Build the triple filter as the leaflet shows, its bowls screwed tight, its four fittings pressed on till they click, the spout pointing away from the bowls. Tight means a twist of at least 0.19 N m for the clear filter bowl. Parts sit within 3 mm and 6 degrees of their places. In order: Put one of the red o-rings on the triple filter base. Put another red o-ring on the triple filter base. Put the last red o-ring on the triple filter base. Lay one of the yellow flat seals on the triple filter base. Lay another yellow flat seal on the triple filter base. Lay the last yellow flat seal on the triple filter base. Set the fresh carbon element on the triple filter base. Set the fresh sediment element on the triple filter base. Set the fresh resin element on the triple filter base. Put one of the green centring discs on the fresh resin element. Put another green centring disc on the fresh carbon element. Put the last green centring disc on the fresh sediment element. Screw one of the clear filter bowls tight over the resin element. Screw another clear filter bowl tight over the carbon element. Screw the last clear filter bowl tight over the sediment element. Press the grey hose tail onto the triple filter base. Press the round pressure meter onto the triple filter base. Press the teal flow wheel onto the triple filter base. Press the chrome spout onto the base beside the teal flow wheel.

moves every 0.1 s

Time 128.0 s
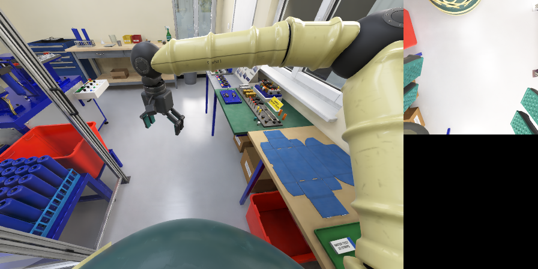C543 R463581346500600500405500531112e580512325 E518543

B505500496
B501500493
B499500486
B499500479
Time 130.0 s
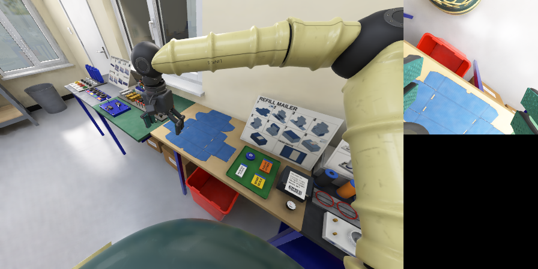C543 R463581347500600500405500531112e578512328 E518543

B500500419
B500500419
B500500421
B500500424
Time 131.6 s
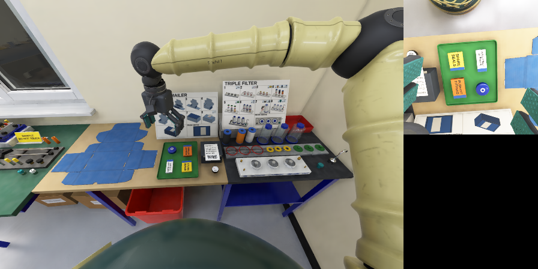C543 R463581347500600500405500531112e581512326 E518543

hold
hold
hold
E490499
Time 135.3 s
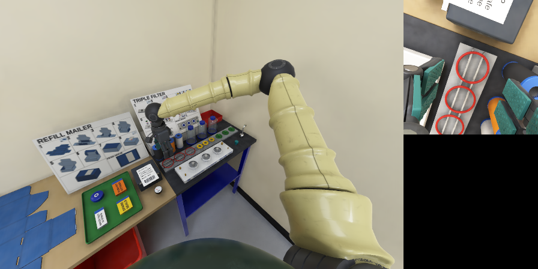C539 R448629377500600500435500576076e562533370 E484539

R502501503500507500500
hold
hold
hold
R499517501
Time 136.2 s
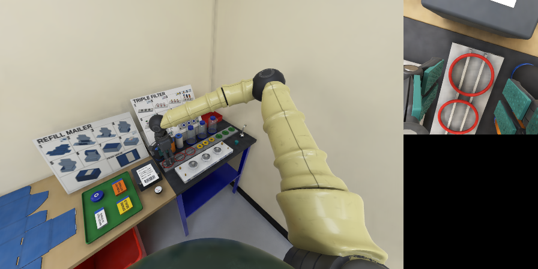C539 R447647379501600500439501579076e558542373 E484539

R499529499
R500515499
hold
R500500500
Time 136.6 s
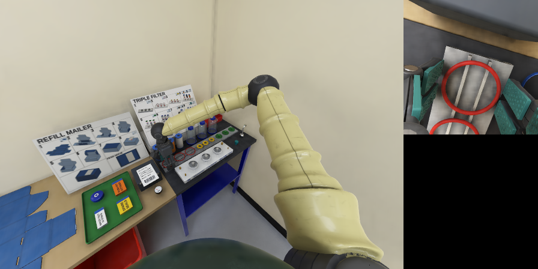C539 R447655378501600500439501579076e556546374 E484539

R499500500501500500490
hold
R500499500
hold
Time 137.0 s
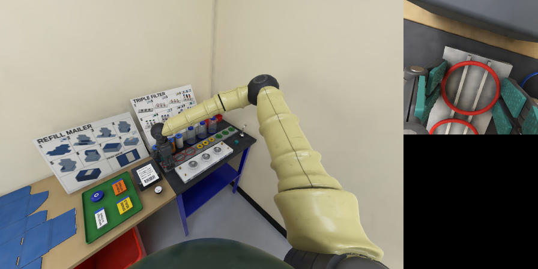C539 R447655379501600501439500579069e556546374 E484539

hold
R500500500500500500496
hold
hold
R504486499
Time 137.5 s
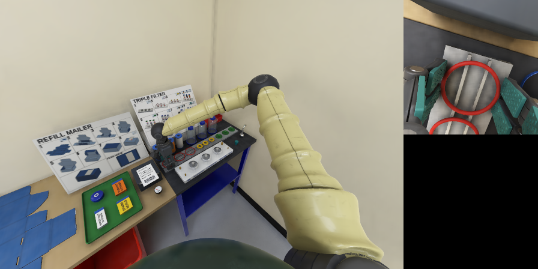C539 R448655378501600500439500579069e556546374 E484539

R510473498
R523470495
R536476493499500500500
R544483493
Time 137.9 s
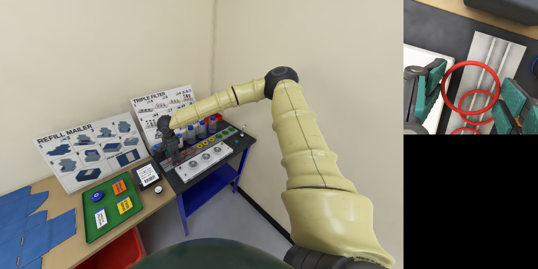C539 R460643376500600501439499579069e568538371 E484539

R545489492e547496490
R546495492
R546500492
R539505494
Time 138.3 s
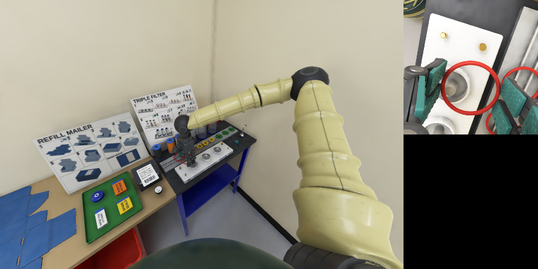C539 R480642373500600500439499579069e589537365 E484539

R529509495
R515509497
R506506499
R501503500
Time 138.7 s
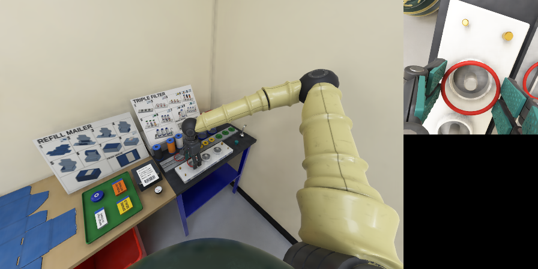C539 R486645372500600500439500579069e596539363 E484539

hold
hold
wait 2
R499509499
R498518499
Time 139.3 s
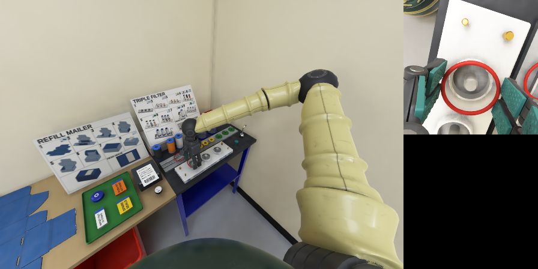C539 R486645372500600500439500579069e595540364 E484539

R499519500
R500513500
R500508499
R500503500501499500514
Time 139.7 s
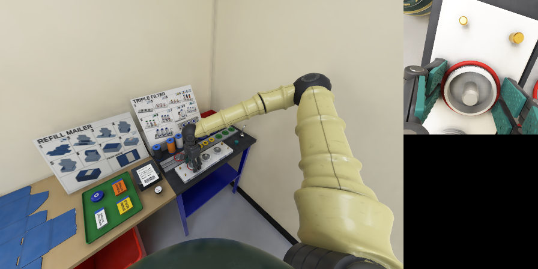C539 R485653372500600500439500579069e593542365 E484539

R500500500500499500509
hold
hold
hold
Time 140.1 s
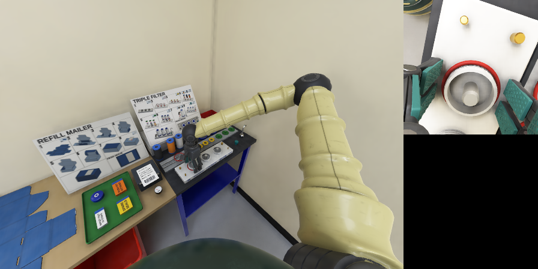C539 R485653372500600500438500579078e593543365 E484539

hold
R497484502
R493469506
R483468514e491489500
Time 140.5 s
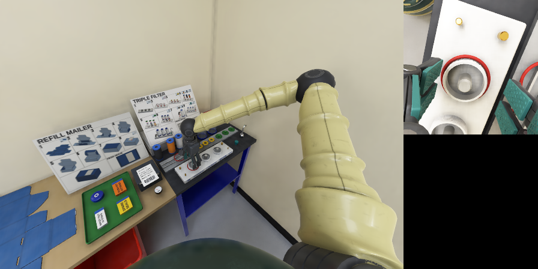C539 R483644374500600500438500578078e593539364 E484539

R471477523500500500503
R465495529
R464509530500500500496
R470516525
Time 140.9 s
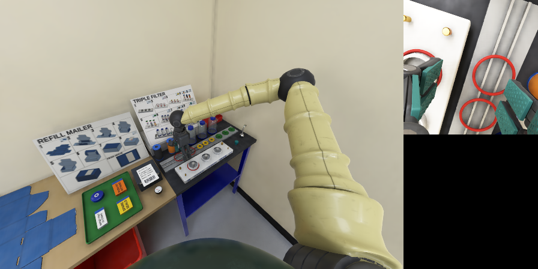C539 R469643386501600499438501579075e581539368 E484539

R476516519
R486511512
R493506505
R497502501
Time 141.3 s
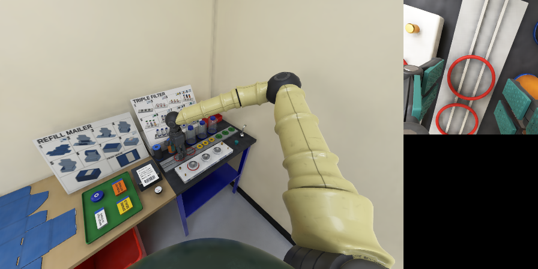C539 R463647391500600499438501578076e572543371 E484539

hold
hold
R501500500
hold
hold
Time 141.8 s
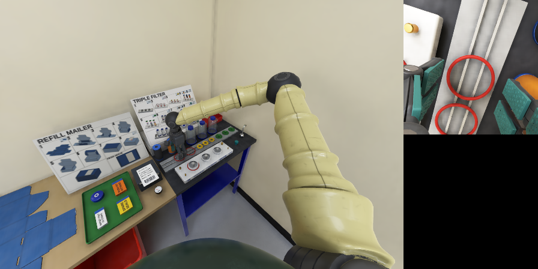C539 R463647391500600500438500578076e572543371 E484539

R500509500
R500518500
R500519500
R500514500
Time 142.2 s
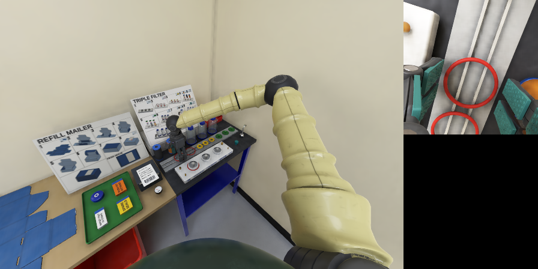C539 R463653391500600500438500579076e571546372 E484539

R500507499
R500502499
hold
R500500500500501500490
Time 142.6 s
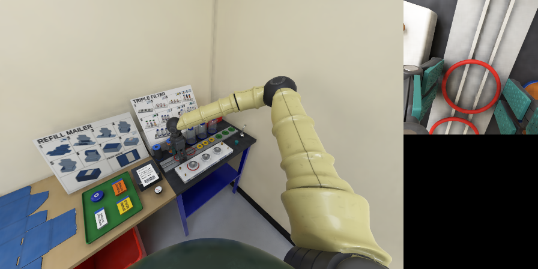C539 R463655391500600500438500579076e571547372 E484539

hold
hold
hold
R499500500500499500496
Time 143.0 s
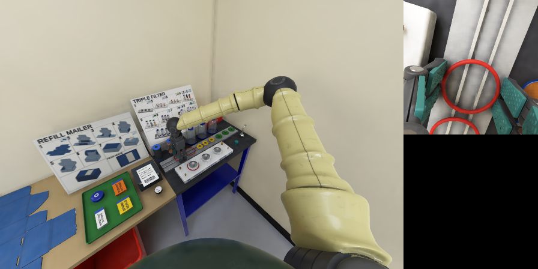C539 R463655391500600500439500579069e571547372 E484539

hold
R500500499
hold
hold
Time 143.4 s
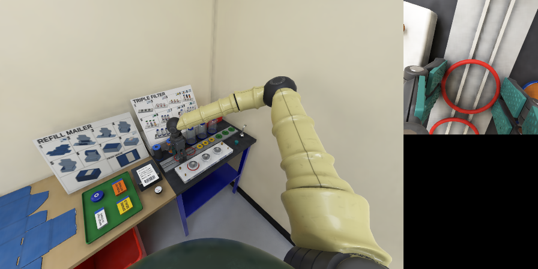C539 R463655391500600500438500579069e571547372 E484539

R504485500
R511471499
R525468497
R538476495
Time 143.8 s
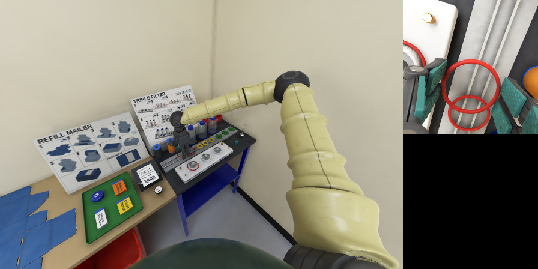C539 R471644390500600500438499579069e578542370 E484539

R546484496e547495485
R548492495
R549498495
R548502495
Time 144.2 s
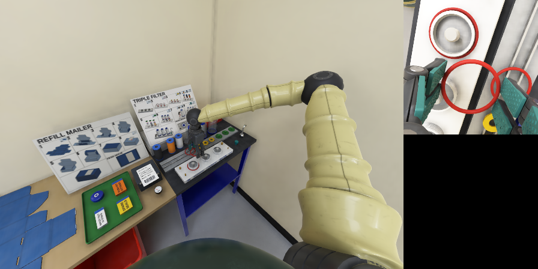C539 R492641388499600500438499579069e599540362 E484539

R541506496
R531508496
R518507498
R508504499
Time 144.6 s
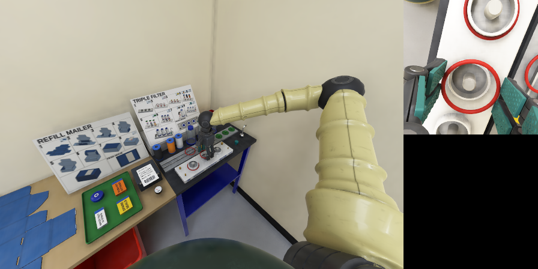C539 R504644387500600500438500579069e612542356 E484539

R502502499
hold
hold
hold
R499509500
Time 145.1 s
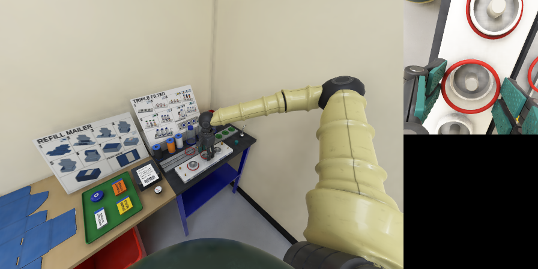C539 R504645386500600500438500579069e612542356 E484539

R499517501
R500518501
R500514500
R500507499
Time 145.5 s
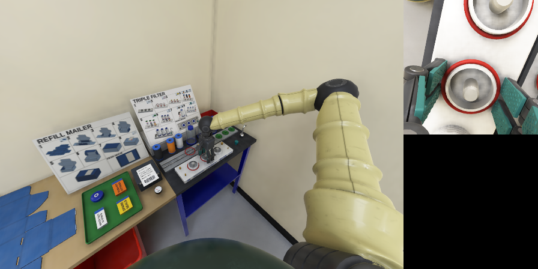C539 R504652387500600500438500579069e611545358 E484539

R499502499501500500514
R499500499500500500509
hold
hold
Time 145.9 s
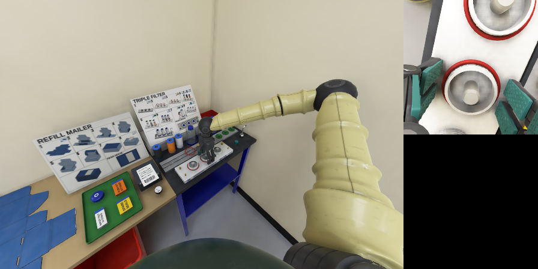C539 R504652387500600500438500579078e610545358 E484539

R500499500
hold
hold
hold
R497483502
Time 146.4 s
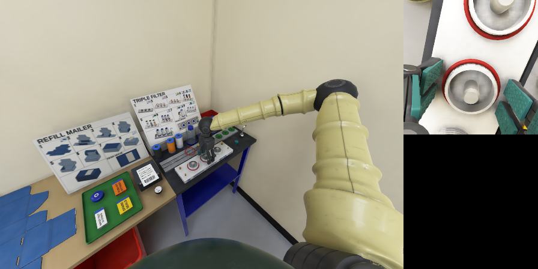C539 R504652387500600500438500579078e611545358 E484539

R492468505e499489497
R479468512e486488504
R467479520500501500503e469491513
R460496526e461498518
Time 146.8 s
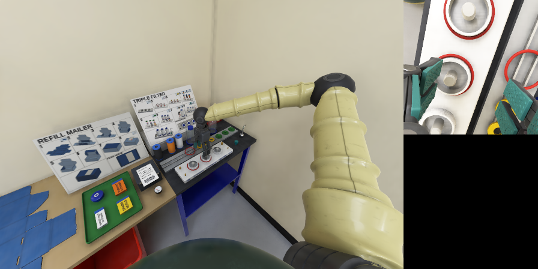C539 R496640392500600500439500579079e604540360 E484539

R459510526500500500497
R466516521
R474516516501500500500
R484510510
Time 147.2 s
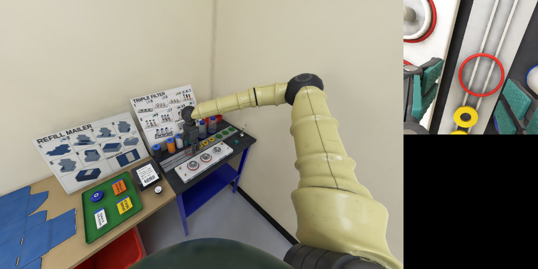C539 R481646402501600499439501579076e587543368 E484539

R492505505
R496501502
hold
hold
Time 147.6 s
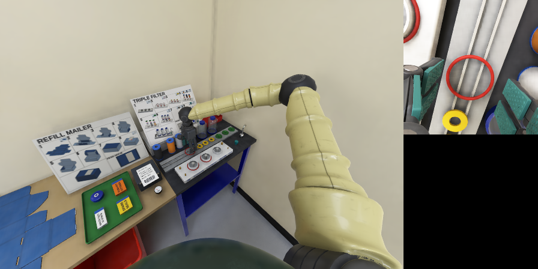C539 R478647403500600500439500579076e584544369 E484539

R501500499
R501502499
R501509500
R500517500
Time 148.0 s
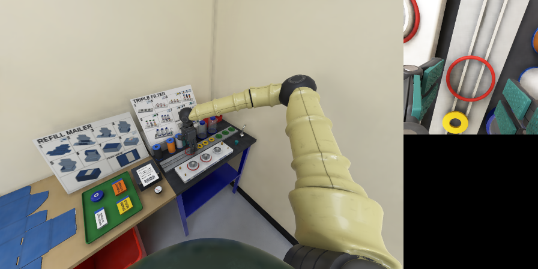C539 R479649403500600500439500579076e585545369 E484539

R500518500
R500515500
R500508499
hold
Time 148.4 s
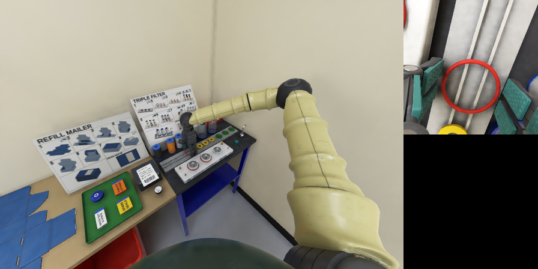C539 R479655403500600500439500579076e583548370 E484539

hold
R500500500500500500490
hold
hold
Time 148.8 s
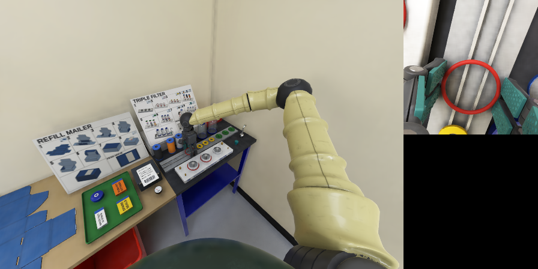C539 R479655403500600500439500579069e584548370 E484539

hold
hold
R499499500500500500496
hold
hold
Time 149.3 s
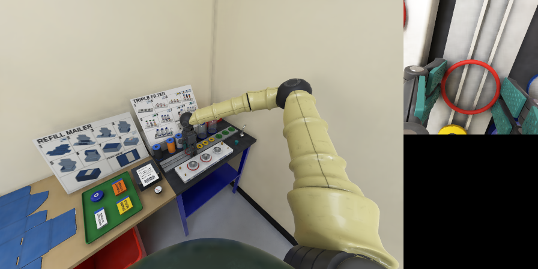C539 R479655403500600500439500579069e583548370 E484539

hold
R506485499
R515471499
R529469498
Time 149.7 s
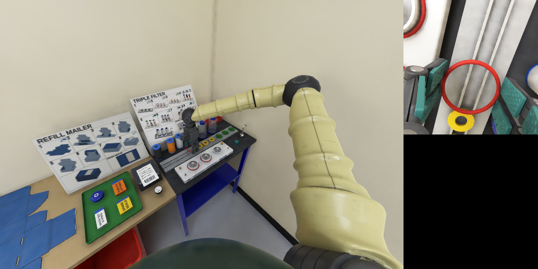C539 R484647403500600500439500579069e588545368 E484539

R541477497
R547486499
R549492499
R550497497e544506479
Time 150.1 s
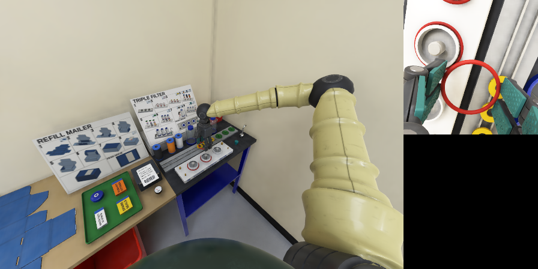C539 R504641402500600500439499579069e606542359 E484539

R551501497
R544505498
R534506499
R519506499
